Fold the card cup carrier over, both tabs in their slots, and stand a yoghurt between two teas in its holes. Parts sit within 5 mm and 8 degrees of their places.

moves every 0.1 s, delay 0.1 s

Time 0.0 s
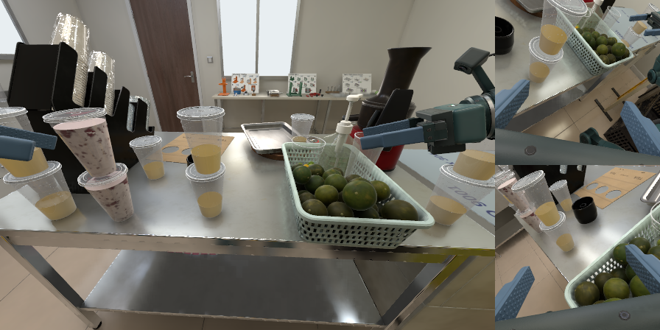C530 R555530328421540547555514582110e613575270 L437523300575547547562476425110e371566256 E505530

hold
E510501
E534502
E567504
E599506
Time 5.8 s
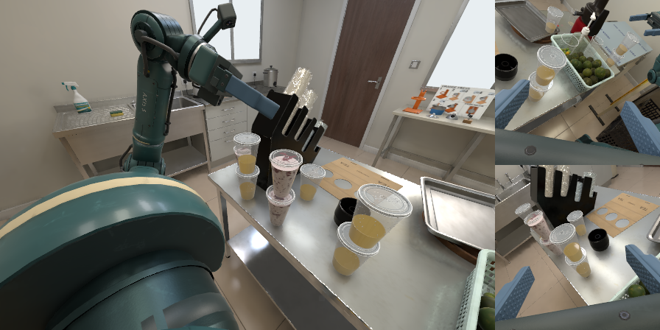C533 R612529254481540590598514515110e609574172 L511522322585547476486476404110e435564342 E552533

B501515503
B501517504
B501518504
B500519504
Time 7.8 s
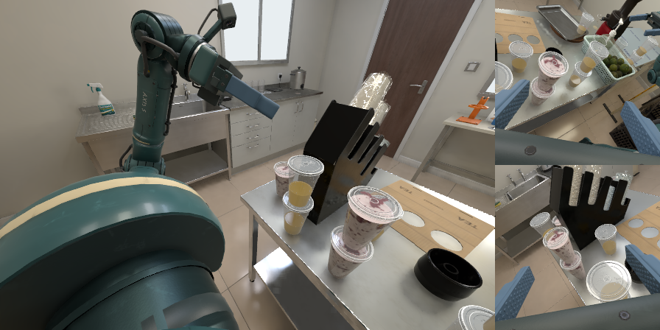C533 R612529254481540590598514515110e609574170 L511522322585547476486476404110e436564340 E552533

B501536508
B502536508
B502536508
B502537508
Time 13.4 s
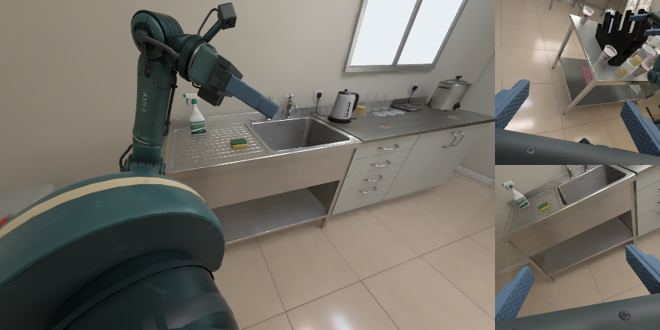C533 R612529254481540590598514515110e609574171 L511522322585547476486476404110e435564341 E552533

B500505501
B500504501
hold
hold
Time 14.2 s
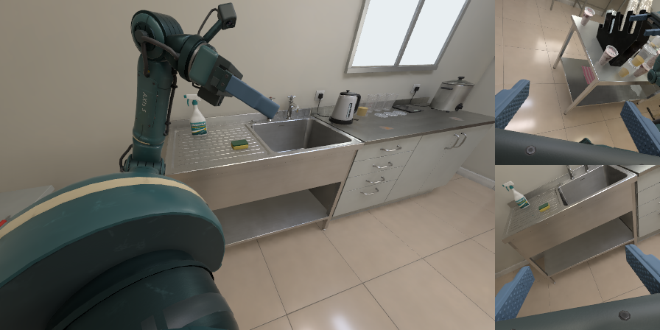C533 R612529254481540590598514515110e609574172 L511522322585547476486476404110e435564342 E552533

B523506495
B528507494
B534508493
B538509492
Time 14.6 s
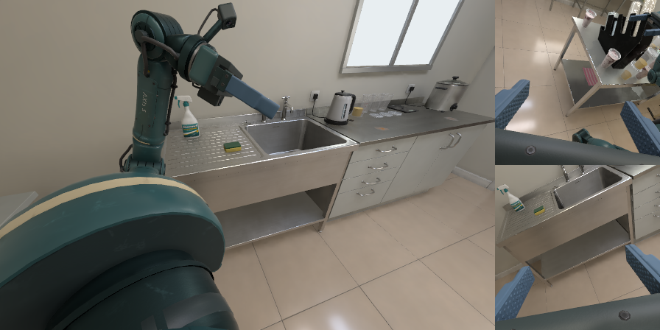C533 R612529254481540590598514515110e608574171 L511522322585547476486476404110e434564340 E552533

B543511490
B547512489
B551512489
B554513488
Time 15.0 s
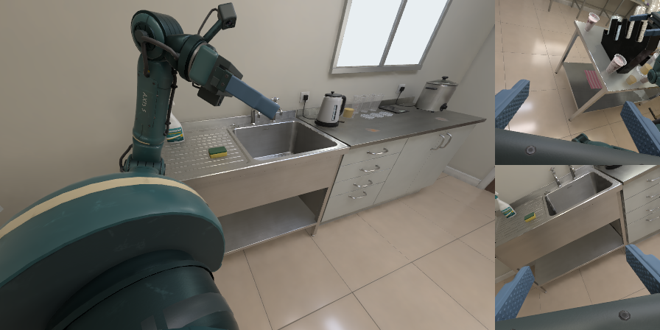C533 R612529254481540590598514515110e607574170 L511522322585547476486476404110e433564339 E552533

B558514487
B561514487
B564515486
B566516486
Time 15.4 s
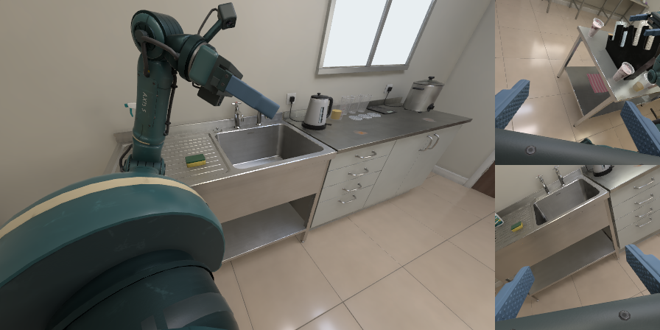C533 R612529254481540590598514515110e609574172 L511522322585547476486476404110e435564341 E552533

B567516485
B568516485
B569516485
B570516485
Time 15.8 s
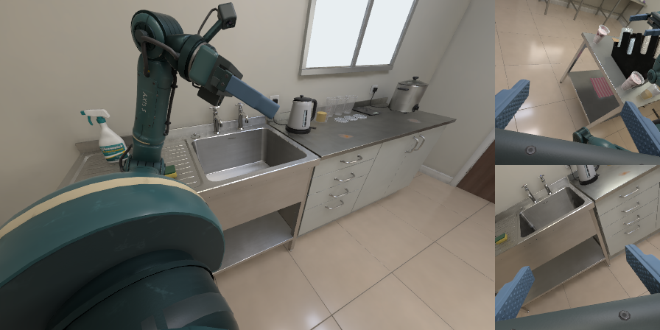C533 R612529254481540590598514515110e609574172 L511522322585547476486476404110e435564341 E552533

B571517484
B570517484
B569516485
B567516485
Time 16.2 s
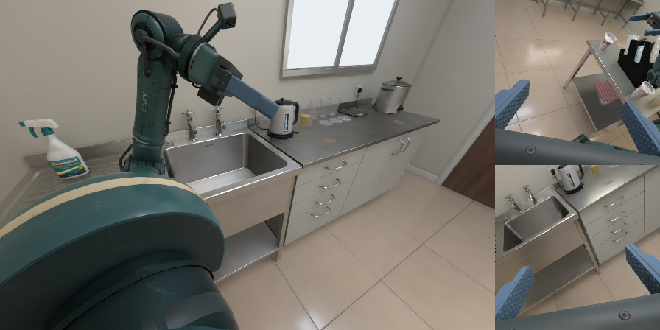C533 R612529254481540590598514515110e609574172 L511522322585547476486476404110e435564341 E552533

B566516485
B564515486
B561514487
B558514487
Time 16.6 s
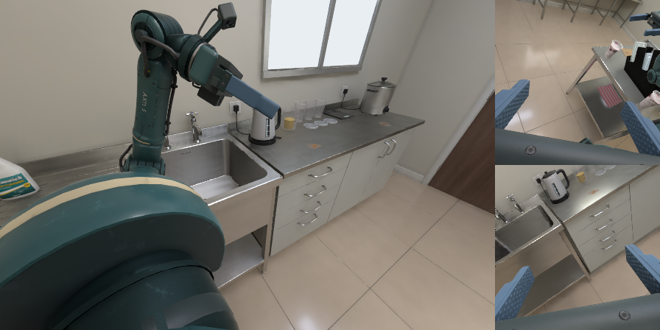C533 R612529254481540590598514515110e608574172 L511522322585547476486476404110e435564341 E552533

B555513488
B551512489
B547512490
B543511490
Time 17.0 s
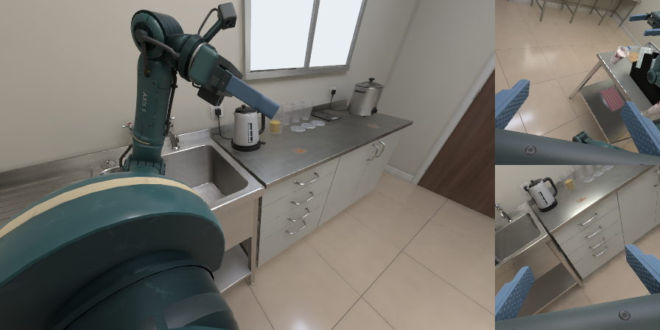C533 R612529254481540590598514515110e608574172 L511522322585547476486476404110e435564341 E552533

B539509491
B534508493
B529507494
B524506495
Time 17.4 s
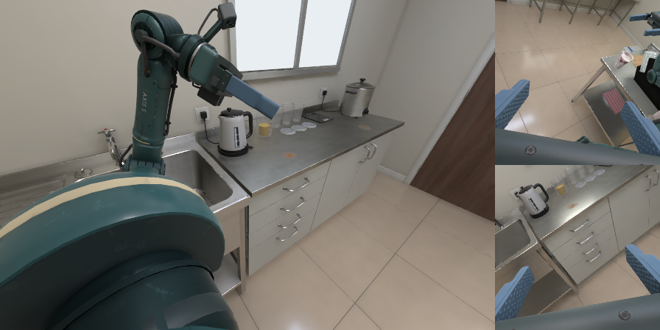C533 R612529254481540590598514515110e607574171 L511522322585547476486476404110e433564340 E552533

B519505496
B513503497
B507502498
hold
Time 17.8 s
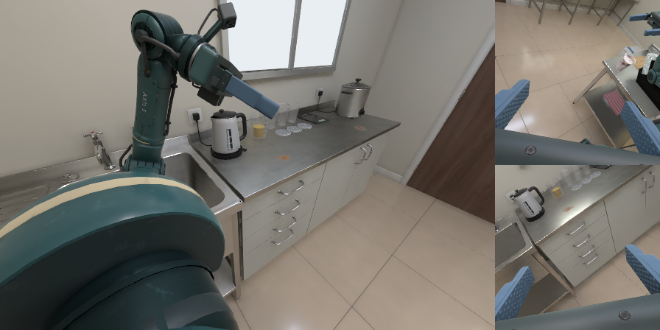C533 R612529254481540590598514515110e608574172 L511522322585547476486476404110e435564341 E552533

hold
hold
hold
hold
E491501
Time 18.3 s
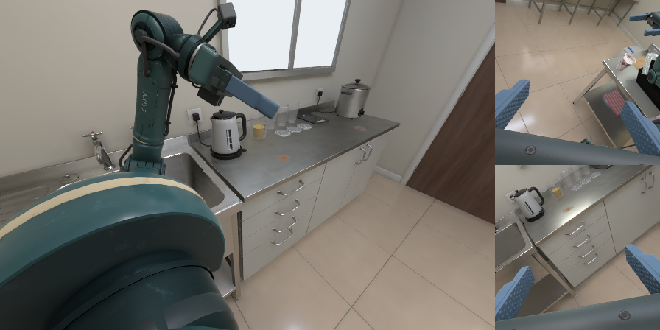C533 R612529254481540590598514515110e608574172 L511522322585547476486476404110e435564341 E552533

E470501
E440502
E409503
E382504
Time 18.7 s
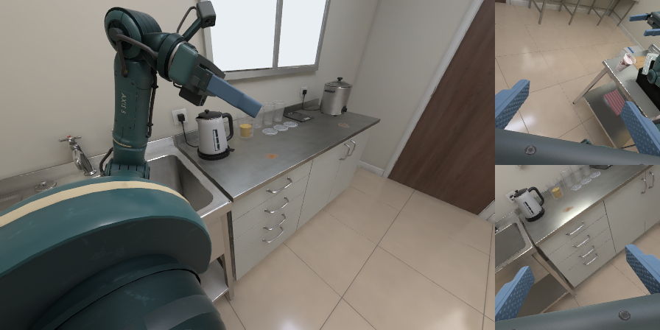C533 R606529271467540586594514530110e616573190 L496521323588547490502476403110e417564330 E543533

E362505
E349506
E345506
E351505
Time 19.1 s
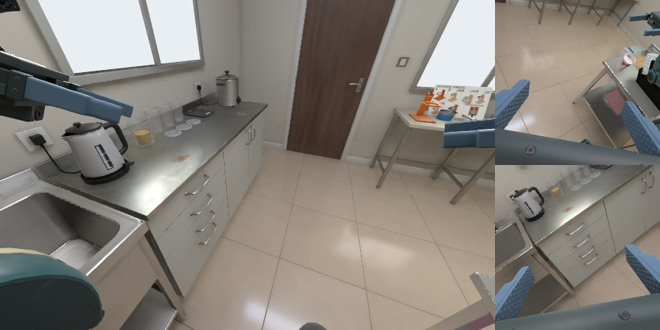C535 R562528325424540552561514578110e615573263 L441521304578547542557476421110e373564265 E508535

E365505
E388504
E417503
E450502
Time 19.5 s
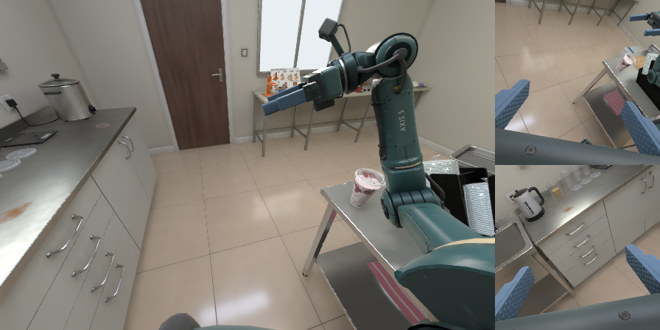C536 R498528343408540502508514599110e577572321 L408520260542547577591476465110e372563190 E475536

hold
hold
hold
hold
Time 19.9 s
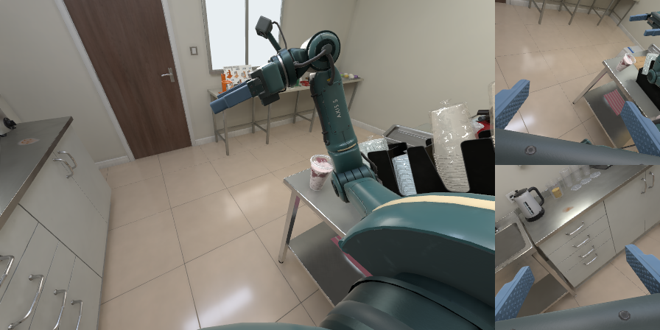C536 R483528342409540490496514599110e564572330 L405520249532547582594476476110e378563175 E468536

hold
hold
L490509509499505506460
L480520519498511513460
L473530525497515518460
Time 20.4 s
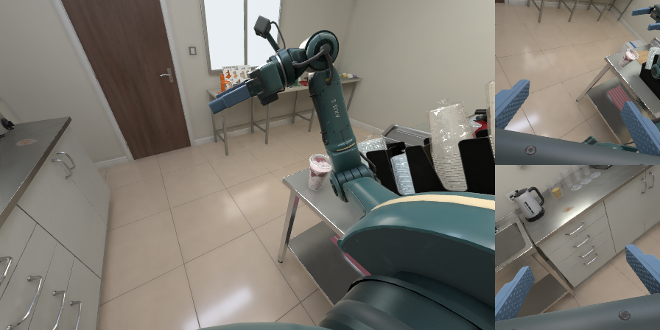C536 R483528342409540490496514599110e564572330 L402523251534550580594482471110e378563175 E468536

L469537527497516520500
L468542527498516520500
L469545527499515520460
L470546526499515520461
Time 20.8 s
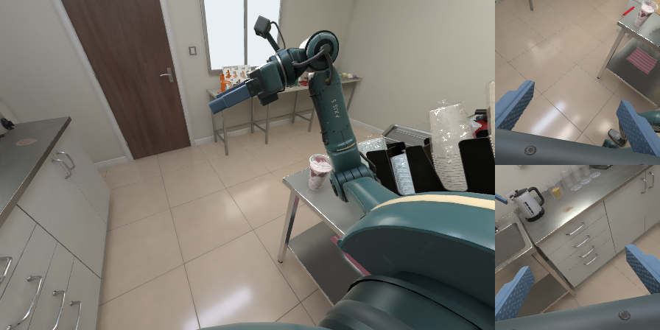C536 R483528342409540490496514599110e564572330 L389540263536563569585508449095e377560175 E468536

L471546525499515519500
L471547525500515518500
L471547525500515517500
L471546525500515517500
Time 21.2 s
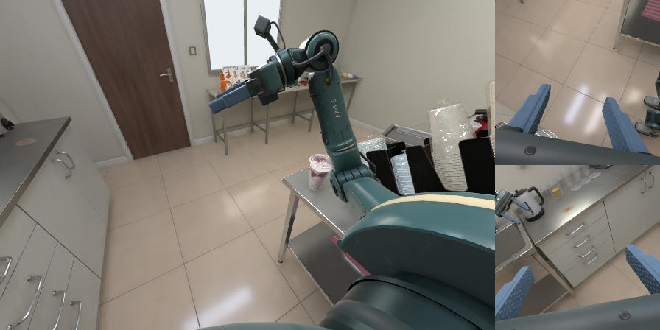C536 R483528342409540490496514599110e564572330 L376560275532572561566529430060e376563182 E468536

L472543524501514516500
L477534519501511513500
L483523514501508509500
L491512507500504505500
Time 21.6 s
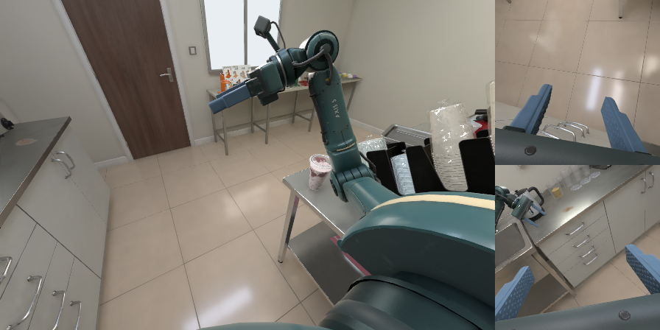C536 R483528342409540490496514599110e564572330 L364578285528578556542542420060e376570193 E468536

L497504502500501502500
L500500500
hold
hold
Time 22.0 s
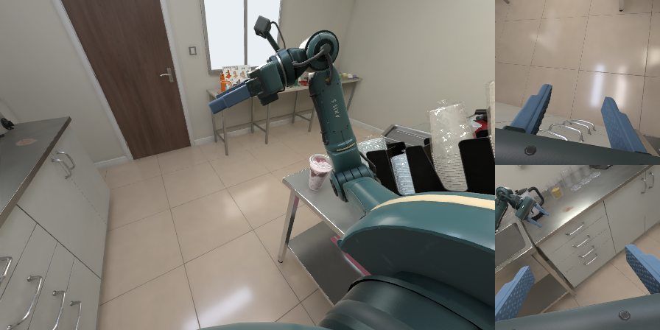C536 R483528342409540490496514599110e564572330 L364579286527579556540543419060e376570194 E468536

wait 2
B504501498
B509502494
B513503491
B517504489
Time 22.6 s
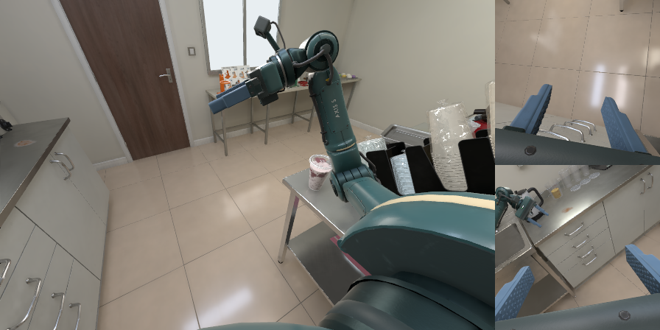C536 R483528342409540490496514599110e564572330 L364578286527578556540543419060e375570194 E468536

B522505487
B526505484
B530506481
B534507479
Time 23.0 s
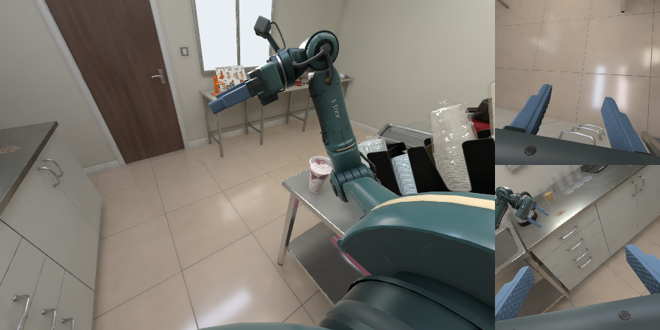C536 R483528342409540490496514599110e564572330 L364579286527578556540543419060e376570194 E468536

B538508476
B541508474
B545509472
B548510470
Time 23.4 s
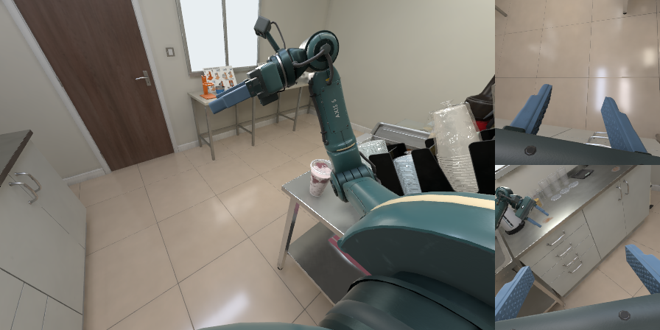C536 R483528342409540490496514599110e564572330 L364579286527579556540543419060e376570194 E468536

B551510467
B555510465
B558511464
B560512463
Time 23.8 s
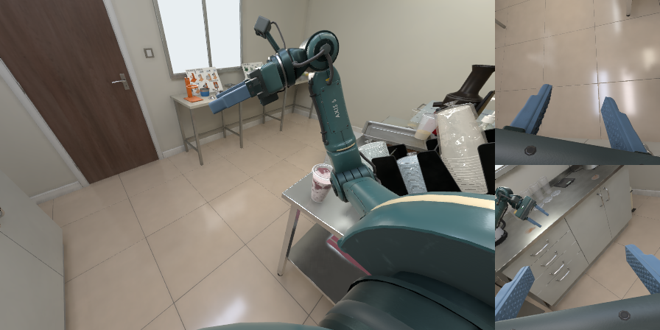C536 R483528342409540490496514599110e564572330 L364579286527579556540543419060e376570194 E468536

B562512461
B564512459
B566512458
B568513457
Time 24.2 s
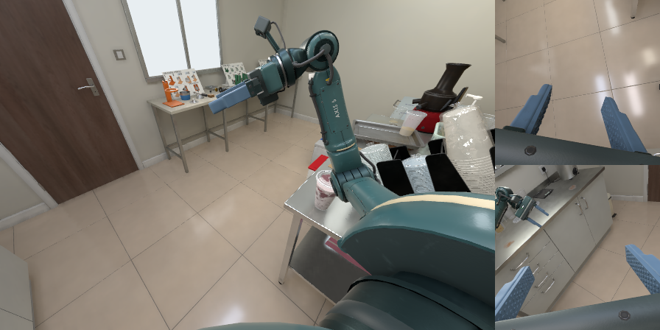C536 R483528342409540490496514599110e564572330 L364579286527579556540543419060e376570194 E468536

B570513456
B571513456
B571513456
B572513455
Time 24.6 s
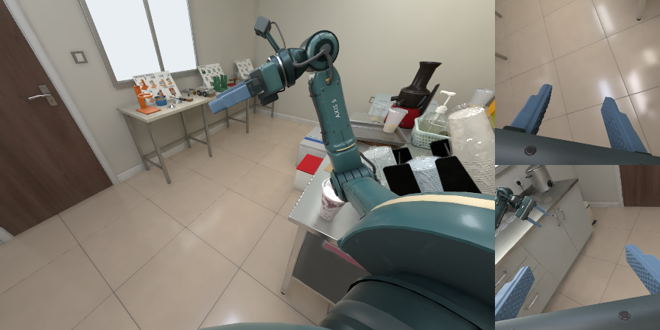C536 R483528342409540490496514599110e563572332 L364579286527579556540543419060e372570199 E468536

B572513454
B572513454
B572513455
B572514456
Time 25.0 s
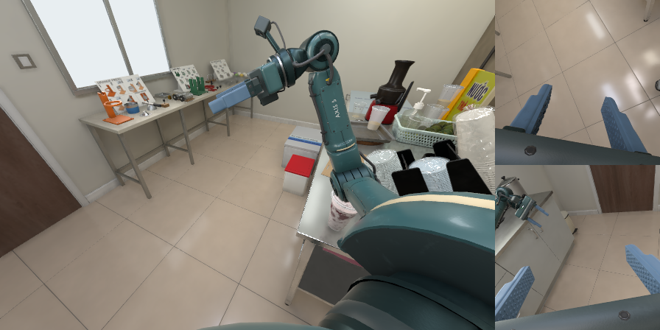C536 R483528342409540490496514599110e564572330 L364579286527579556540543419060e376570194 E468536

B571514456
B569513456
B568512457
B567512458
